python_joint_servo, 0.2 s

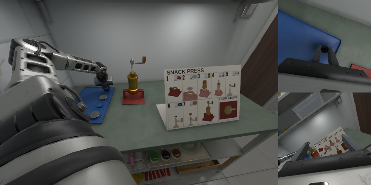R joints 55 45 -7 135 -106 68 40, 407 -124 1218, 68 73 -7, 68 -67 -31, 110. L joints 20 101 -53 79 -90 45 50, 312 700 813, 18 32 -93, 88 -48 0, 22. Torso joints 343. Base. Head 50 36. Camera 97 67 1232, 52 62 -59, 76 -64 0
right.servo_j([0.959, 0.777, -0.129, 2.359, -1.855, 1.182, 0.703])
right.gripper.move(0.110)
left.servo_j([0.341, 1.770, -0.919, 1.387, -1.575, 0.786, 0.876])
left.gripper.move(0.022)
torso.move(0.343)
base.move(0.000, 0.000, 0.000)
head.move(0.871, 0.627)

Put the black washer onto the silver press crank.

right.servo_j([0.958, 0.778, -0.128, 2.359, -1.854, 1.182, 0.703])
left.servo_j([0.358, 1.829, -0.895, 1.447, -1.555, 0.828, 0.873])
left.gripper.move(0.017)
head.move(0.868, 0.627)
